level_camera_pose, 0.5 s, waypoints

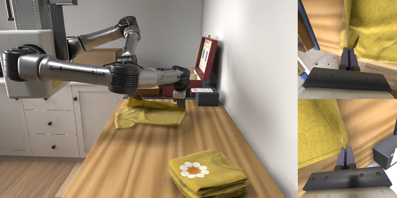R 155 375 1081, 12 93 36, 28 -38 88, 4. L -82 326 1101, 11 93 36, -28 38 -88, 3. Base. Camera 427, 0 31 95, 100 1 0
R539594520512593536528462588004 L480581525511593536472538412003 B500500500

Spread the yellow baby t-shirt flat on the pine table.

R538594519513591540528458586000 L478589520513591539472541413000
